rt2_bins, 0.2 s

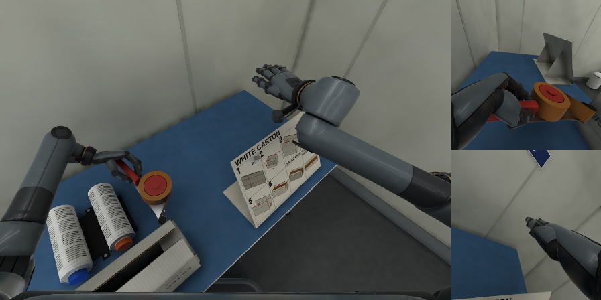R 578 -130 1167, 40 10 -91, 88 23 41, 28, tips 58 103 74, 33 142 96, 6 153 102, -22 144 97. L 472 323 931, -45 -52 -72, -77 64 1, 16, tips 17 -30 123, 25 -62 125, 6 -62 124, -14 -60 121. Base. Head 0 52. Camera 126 1 1518, 62 0 -78, 0 -100 0

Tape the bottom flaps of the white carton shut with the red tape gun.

0 128 128 128 128 128 128 181 128 128 128 128 128 128 128 128 128 128 128 128 128 128 164 128 128 128 253 128 128 128 128 128 128 128 128 128 128 128 128 128 128 128 128 128
